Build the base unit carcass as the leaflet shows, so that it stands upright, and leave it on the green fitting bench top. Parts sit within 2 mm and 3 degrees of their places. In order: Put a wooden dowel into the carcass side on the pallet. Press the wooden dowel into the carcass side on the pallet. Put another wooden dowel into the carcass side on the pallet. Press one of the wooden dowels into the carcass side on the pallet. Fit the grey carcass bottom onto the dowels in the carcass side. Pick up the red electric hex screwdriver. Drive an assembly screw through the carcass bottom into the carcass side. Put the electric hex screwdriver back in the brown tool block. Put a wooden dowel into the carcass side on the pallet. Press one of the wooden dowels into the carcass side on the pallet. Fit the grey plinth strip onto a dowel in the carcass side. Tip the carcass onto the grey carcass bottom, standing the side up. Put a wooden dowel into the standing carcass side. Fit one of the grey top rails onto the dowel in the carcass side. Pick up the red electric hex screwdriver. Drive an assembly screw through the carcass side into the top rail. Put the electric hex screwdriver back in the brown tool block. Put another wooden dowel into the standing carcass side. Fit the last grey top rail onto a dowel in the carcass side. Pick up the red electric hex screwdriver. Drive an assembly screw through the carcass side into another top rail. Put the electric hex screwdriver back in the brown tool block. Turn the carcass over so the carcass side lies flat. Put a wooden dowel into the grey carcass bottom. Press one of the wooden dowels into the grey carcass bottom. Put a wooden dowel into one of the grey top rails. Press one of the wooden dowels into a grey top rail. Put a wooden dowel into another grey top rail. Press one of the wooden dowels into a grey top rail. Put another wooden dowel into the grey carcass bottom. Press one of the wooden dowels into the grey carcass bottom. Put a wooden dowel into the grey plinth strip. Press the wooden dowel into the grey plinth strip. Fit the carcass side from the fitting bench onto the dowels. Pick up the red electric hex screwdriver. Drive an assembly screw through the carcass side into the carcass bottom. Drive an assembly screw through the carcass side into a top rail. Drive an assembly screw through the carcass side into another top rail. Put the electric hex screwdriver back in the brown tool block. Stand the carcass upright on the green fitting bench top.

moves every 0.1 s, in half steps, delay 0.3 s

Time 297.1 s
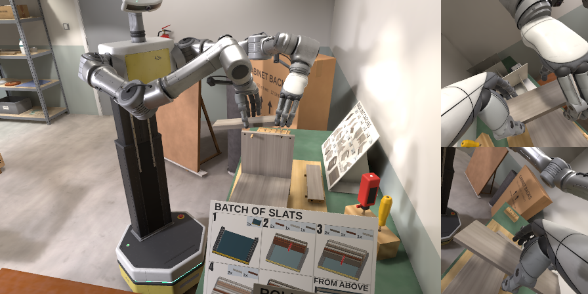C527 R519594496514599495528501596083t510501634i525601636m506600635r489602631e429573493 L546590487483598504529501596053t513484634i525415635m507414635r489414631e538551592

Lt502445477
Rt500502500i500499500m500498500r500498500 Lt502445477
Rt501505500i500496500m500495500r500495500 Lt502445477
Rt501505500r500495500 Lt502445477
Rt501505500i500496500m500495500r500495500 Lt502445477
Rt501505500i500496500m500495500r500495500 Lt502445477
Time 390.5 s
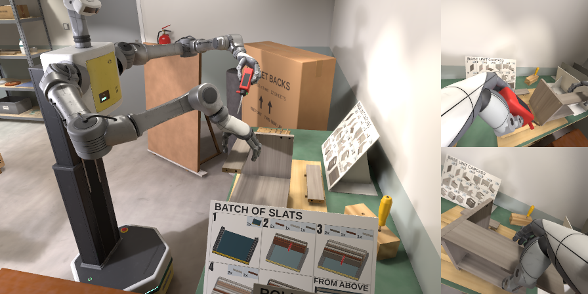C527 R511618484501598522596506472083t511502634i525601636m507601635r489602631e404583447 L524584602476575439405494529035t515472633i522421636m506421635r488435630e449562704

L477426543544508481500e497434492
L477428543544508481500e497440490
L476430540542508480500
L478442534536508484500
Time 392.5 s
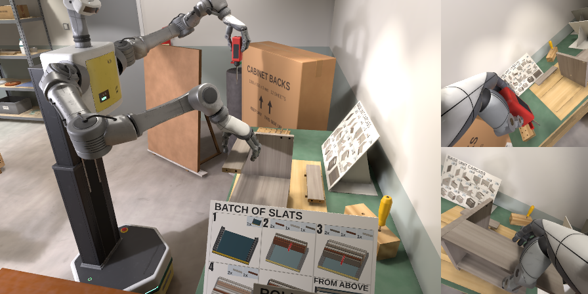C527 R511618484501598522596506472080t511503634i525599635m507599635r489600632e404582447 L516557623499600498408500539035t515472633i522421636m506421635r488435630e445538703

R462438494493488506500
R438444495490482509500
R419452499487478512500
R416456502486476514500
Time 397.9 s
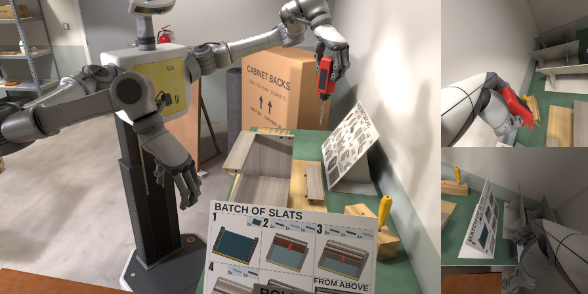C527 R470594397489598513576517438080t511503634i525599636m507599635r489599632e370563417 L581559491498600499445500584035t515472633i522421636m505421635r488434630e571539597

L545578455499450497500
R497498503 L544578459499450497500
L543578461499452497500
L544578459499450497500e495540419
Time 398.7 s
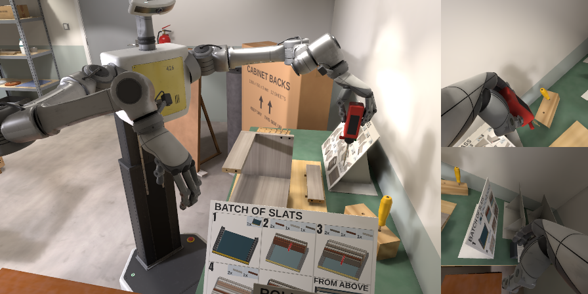C527 R470594397489598513576517438080t511503634i525599636m507599635r489599632e370563417 L601593472499600499404499528035t515472633i522421636m505421635r488434630e572555570

L537572465499458497500
L530564473500464496500
L519556484500476496500
L508548495499488497500e480524462
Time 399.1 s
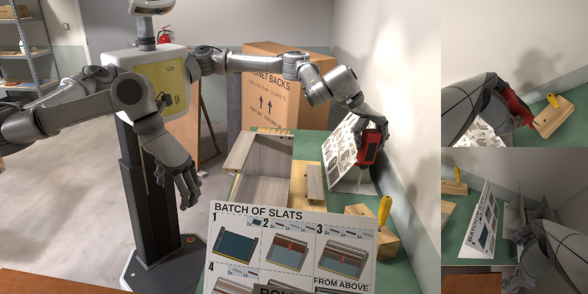C527 R470594396489598514576517438080t511503634i525599636m507599635r489599632e370563417 L611611462499600498400499493035t515472633i522421636m505421635r488434630e567565551

L504540501
L500532504
L499518504
L499504504
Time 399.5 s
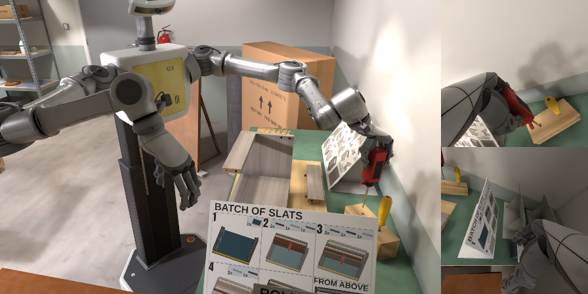C527 R470594396489598514576517438080t511503634i525599636m507599635r489599632e370563417 L614622459500600499402500482035t515472633i522421636m505421635r488434630e563571543

hold
hold
hold
hold
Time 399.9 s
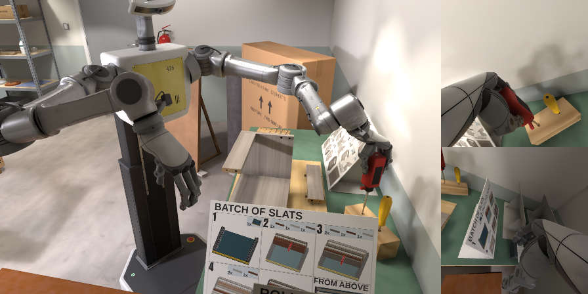C527 R470594396489598514576517438080t511503634i525599636m507599635r489599632e370563417 L614625459501600498402500482035t515472633i522421636m505421635r488434630e563572543

hold
L500496504
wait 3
L499498504501500498500
L497502503502500494500
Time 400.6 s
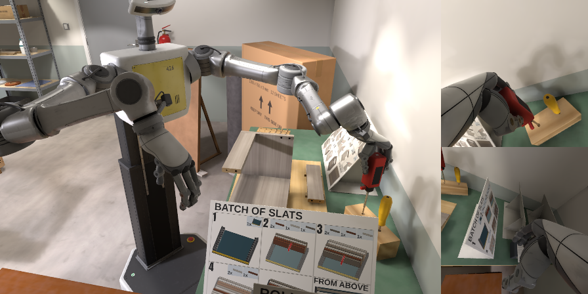C527 R470594396489598514576517438080t511503634i525599636m507599635r489599632e370563417 L614625460501600498402500482035t515472633i522421636m505421635r488434630e563572543

L494506504503500493500
L494506504502500494500
L497504503
L499502504
L499504504
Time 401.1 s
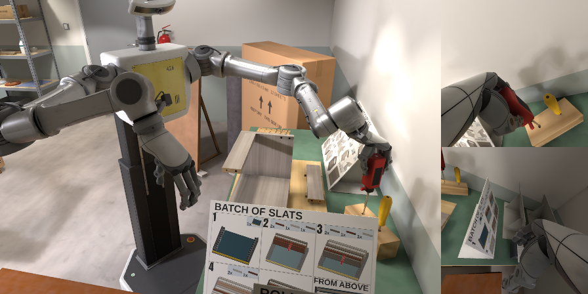C527 R470594396489598514576517438080t511503634i525599636m507599635r489600632e370563417 L614627460504600500402504482035t515472633i522421636m505421635r488434630e562574543

L499504504
L499504504t509451475r501494502
L499506504
L497506503
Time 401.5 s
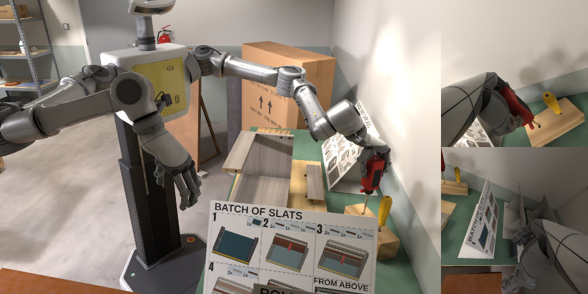C527 R470594396489598514576517438080t511503634i525599636m507599635r489599632e370563417 L614629460505600500402505482035t515472633i522421636m505421635r488434630e562575543

L499506504
L499496504
hold
hold
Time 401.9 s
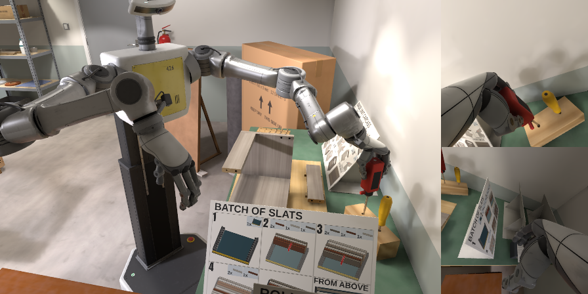C527 R470594396489598514576517438080t511503634i525599636m507599635r489599632e370563417 L614630460505600500402505482035t515472633i522421636m505421635r488434631e562576543

hold
hold
hold
L499486504
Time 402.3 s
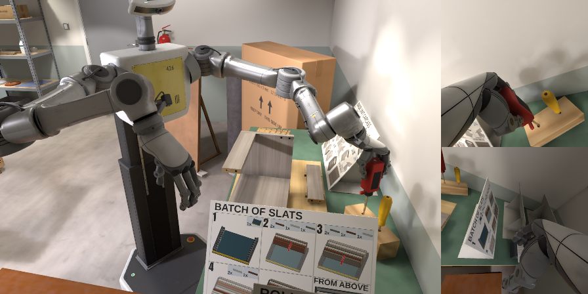C527 R470594396489598514576517438080t511503634i525599636m507599635r489599632e370563417 L614630460505600500402505482035t515472633i522421636m505421635r488434631e562575543

L499478504
L499476504
L499480504
L497486503
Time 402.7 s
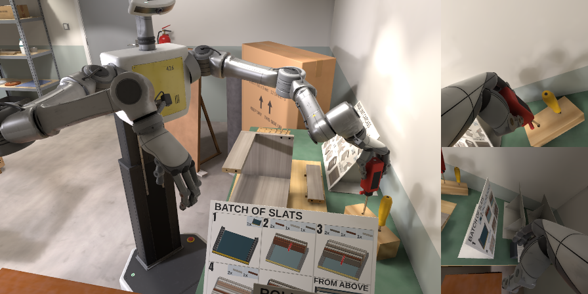C527 R470594396489598514576517438080t511503634i525599636m507599635r489599632e370563417 L614629460505600500402505482035t515472633i522421636m505421635r488434631e562575543

Lt509451475
Lt509451475
Lt509451475
Lt509451475
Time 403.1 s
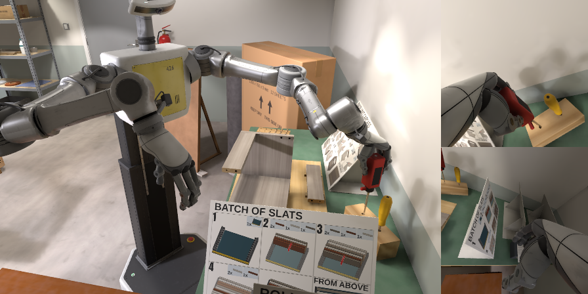C527 R470594396489598514576517438080t511503634i525599636m507599635r489599632e370563417 L614626460505600500402505482035t515472633i522421636m505421635r488434631e562574543

L497498503t509451475
L494502504t509451475
L494504504t509451475
L497504503t509451475
L497504503t509451475
L499504504t509451475
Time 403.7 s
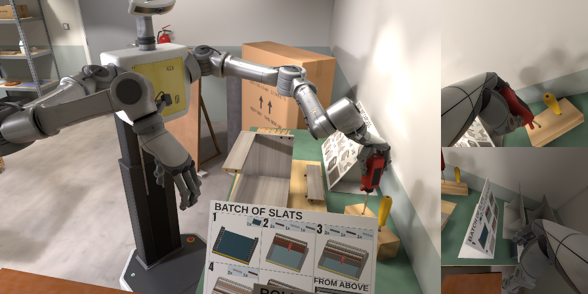C527 R470594396489598514576517438080t511503634i525599636m507599635r489599632e370563417 L613627460505600500402505482035t515472633i522421636m505421635r488434631e562574543

L499504504t509451475
L499504504t509451475
L499506504t509451475
L499496504t509451475
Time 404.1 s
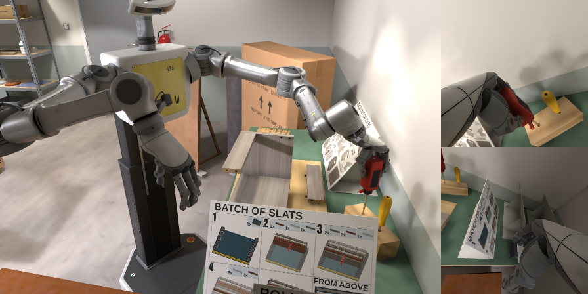C527 R470594396489598514576517438080t511503634i525599636m507599635r489599632e370563417 L613629459505600500402505482035t515472633i522421636m505421635r488434631e562575543

Lt509451475
Lt509451475
L499496504t509451475
Lt509451475
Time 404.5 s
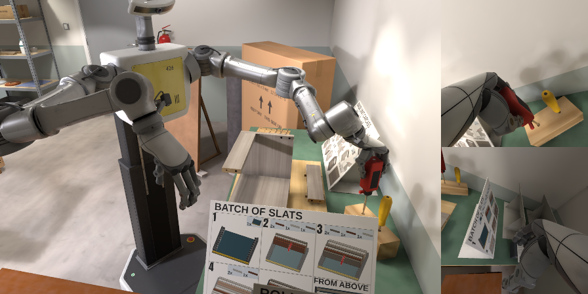C527 R470594396489598514576517438080t511503634i525599636m507599635r489599632e370563417 L613629460505600500402505482035t515472633i522421636m505421635r488434631e562575543

Lt509451475
L498492506t509451475
L498482506t509451475
L498474506497500501500t508451475
L498480506t508451475
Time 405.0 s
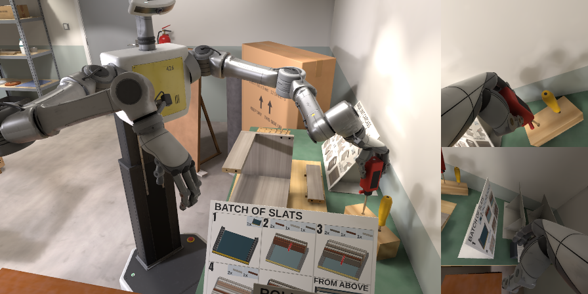C527 R470594396489598514576517438080t511503634i525599636m507599635r489599632e370563417 L613629460505600500402505482035t515472633i522421636m505421635r488434631e562575543

Lt508451475
Lt508451475
Lt508451475i500535487
Lt508451475
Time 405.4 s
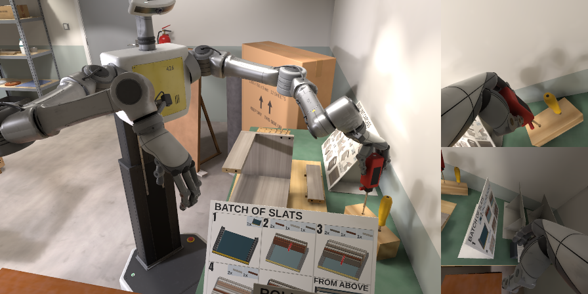C527 R470594396489598514576517438080t511503634i525599636m507599635r489599632e370563417 L613626460504600499402504482035t515472633i522421636m505421635r488434631e563574544

Lt508451475
L499498502t508451475i496534488r500497500
L504502501503500499500t509451475m499521492r500499500
L504506501t509451475
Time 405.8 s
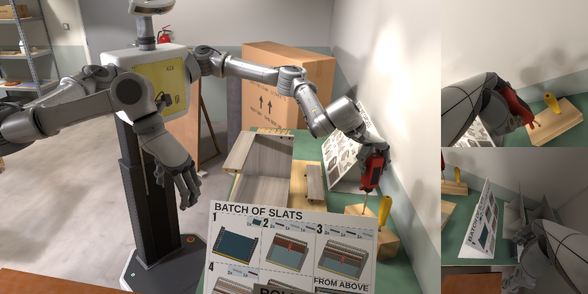C527 R470594396489598514576517438080t511503634i525599636m507599635r489599632e370563417 L613626460504600499402504482035t515472633i527421636m506421635r489432632e563574544

L501506503t509451475r500503499
L499504504
L498504506t509451475r500501500
L498508506
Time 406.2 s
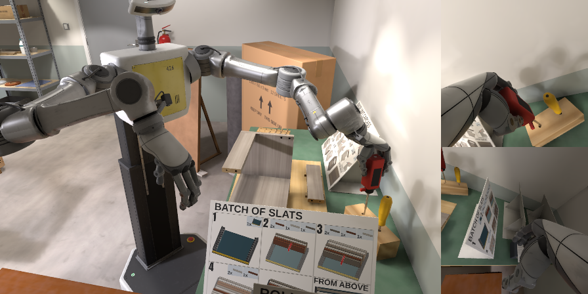C527 R470594396489598514576517438080t511503634i525599636m507599635r489599632e370563417 L614627460505600501402505482035t515473633i528422636m506421635r489431631e562575543

L499496504
Lt510451475i494534487r500498500
hold
hold
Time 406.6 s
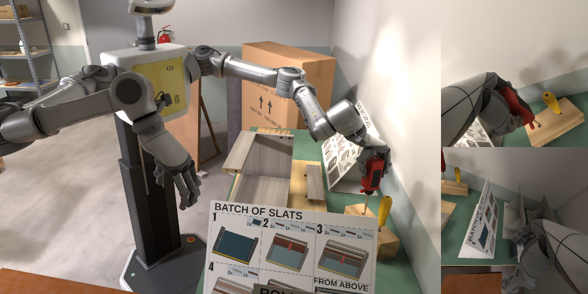C527 R470594397489598513576517438080t511503634i525599636m507599635r489599632e370563417 L614628460505600500402505482035t515473633i528422636m506421635r489432631e562575543

Li497535487r501502499
hold
hold
L500488504
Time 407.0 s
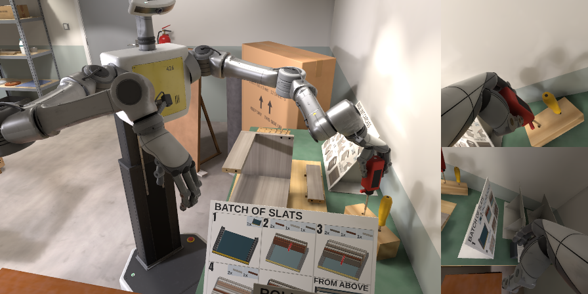C527 R470594396489598514576517438080t511503634i525599636m507599635r489599632e370563417 L614628459505600501402505482035t515472633i525421636m505421635r489432631e562575543

L500480506r500503500
L498482506498500499500
Lr500501500
Lt511450475r500497500
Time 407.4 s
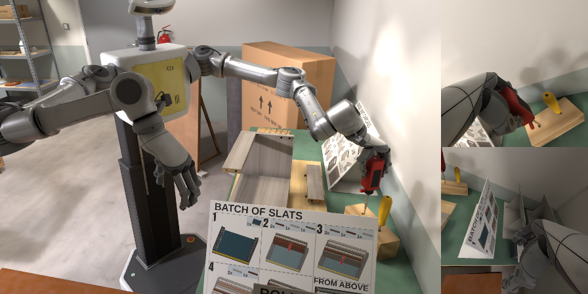C527 R470594396489598514576517438080t511503634i525599636m507599635r489599632e370563417 L614627460505600501402505482035t515473633i527422636m505421635r489432631e562575543

hold
Lt511451475i494535487r501500500
L499500502502500501500t512451475r500506499
L498504499504500501500t512451475r500505499
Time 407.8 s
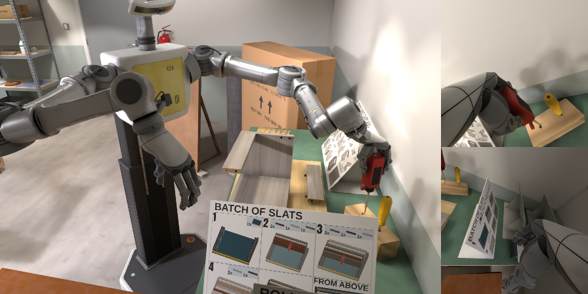C527 R470594396489598514576517438080t511503634i525599636m507599635r489599632e370563417 L614626460505600500402505482035t515473633i527422636m505421635r489431631e562574544

L496504500504500501500t512451474i502535488m501519493r501499500
L497502503t512450474i504534488r502496501
L499504504
L499504504t511451475i501535488r502500500
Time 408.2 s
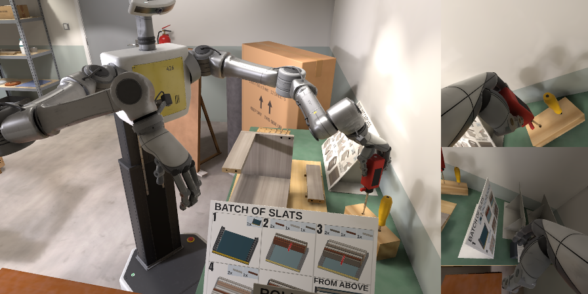C527 R470594396489598514576517438080t511503634i525599636m507599635r489599632e370563417 L614627460504600502402504482035t515473633i518421636m504422635r487433631e561575542

L499504504
L499506504
L497506503t511451474i498535487m500520492r500502499
L499506504
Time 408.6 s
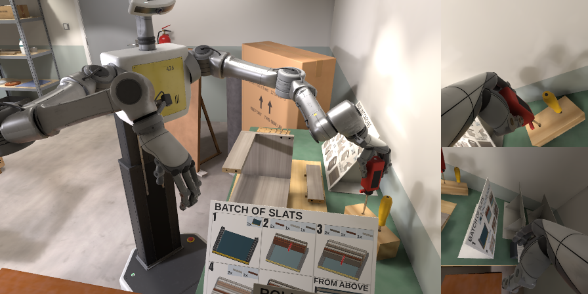C527 R470594396489598514576517438080t511503634i525599636m507599635r489599632e370563417 L614629459504600502402504482035t515473633i524421636m506421635r489432631e561576541

L499506504
L499506504t513450474m498521492r499502500
Lt513450474i492534487m498522492
Lt513450474r499500500
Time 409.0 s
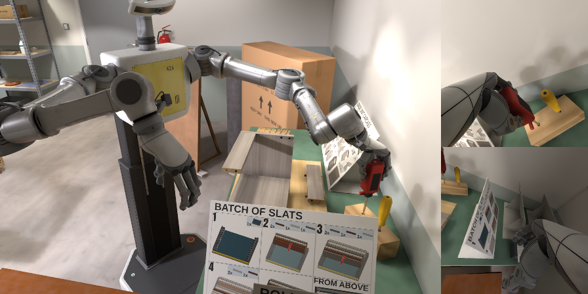C527 R470594396489598514576517438080t511503634i525599636m507599635r489599632e370563417 L614631459504600502402504482035t515473633i529423636m508421635r489433630e561577541

Lt513450474m498521492r500496501
L498496506t513450474i502534488r501494501
Lt513450474m501520493
Lt512450474
